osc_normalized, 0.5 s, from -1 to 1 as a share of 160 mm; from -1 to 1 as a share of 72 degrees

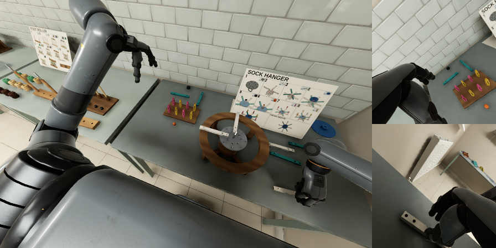R 354 -398 848, -3 1 -100, -99 -10 3, 25, tips 17 26 124, 25 68 125, 6 68 125, -13 40 66. L 500 338 1158, 1 0 -100, -100 1 -1, 96, tips 17 13 122, 29 -106 123, 6 -107 125, -13 -40 67. Base. Camera 119 25 1444, 55 20 -81, 35 -94 0

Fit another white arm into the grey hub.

[0.019, -0.013, -0.081, -0.007, -0.003, 0.000, 0.47, 0.000, 0.000, 0.000, 0.000, 0.000, 0.000, 0.000, 0.000, 0.000, 0.000, 0.000, 0.000, 0.000, 0.000, 0.000, 0.000, 0.000, 0.000, -1.00, 0.000, 0.000, 0.000, 0.000, 0.000, 0.000, 0.000, 0.000, 0.000, 0.000, 0.000, 0.000, 0.000, 0.000, 0.000]
